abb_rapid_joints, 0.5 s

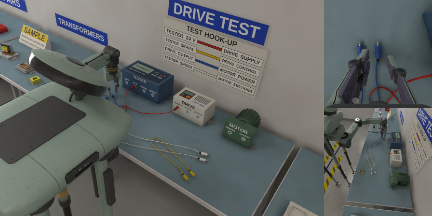R joints -79 106 89 79 -103 -92 -60, 693 373 48, 2 5 -100, 86 -50 0, 34. Torso joints 580. Base. Camera -371 -671 1053, 67 44 -60, 58 -81 5
MoveAbsJ [-78.8,106.5,89.5,78.8,-103.5,-92.3,-60.3], vmax, fine, tool0;
g_MoveTo 33.5;
Set_torso [580.2];
Set_base [0.0,0.0,0.0];

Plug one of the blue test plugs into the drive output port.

MoveAbsJ [-79.3,104.2,90.5,80.5,-101.5,-90.5,-61.2], vmax, fine, tool0;
g_MoveTo 23.5;
